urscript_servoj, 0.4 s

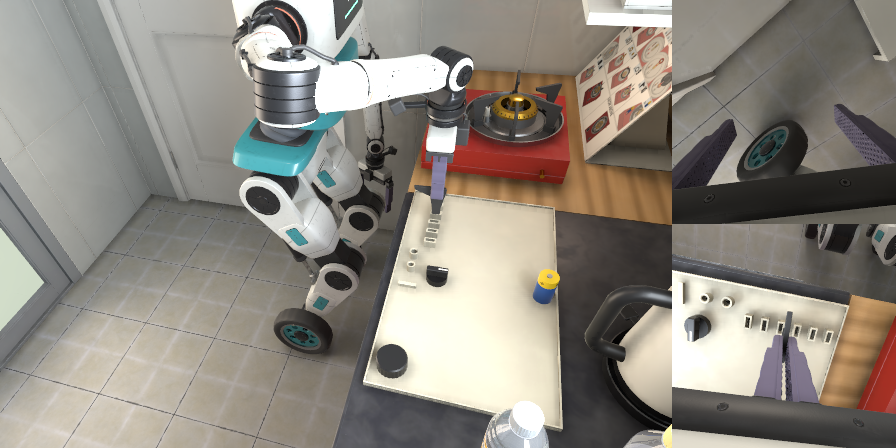R joints 116 59 -122 119 -83 76 52, 392 -271 881, 0 0 -100, -6 100 0, 5. L joints 6 19 -92 20 108 -7 46, 100 319 288, -2 -6 -100, 88 -48 1, 128. Torso joints 319. Base. Camera 463 -1016 1512, -27 67 -69, 95 30 -8
servoj([2.0255, 1.0366, -2.1254, 2.0793, -1.4431, 1.3268, 0.9051]) # right
rq_move(245) # right
servoj([0.1000, 0.3288, -1.6032, 0.3568, 1.8766, -0.1174, 0.8043]) # left
rq_move(0) # left
set_torso([0.319])
set_base([0.000, 0.000, 0.0000])

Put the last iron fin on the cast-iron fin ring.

servoj([2.0562, 0.7979, -1.9950, 2.0161, -1.2945, 1.3774, 0.5176]) # right
rq_move(254) # right
servoj([0.0968, 0.3251, -1.5863, 0.3495, 1.8826, -0.1211, 0.7822]) # left
set_base([0.000, 0.000, 0.0003])
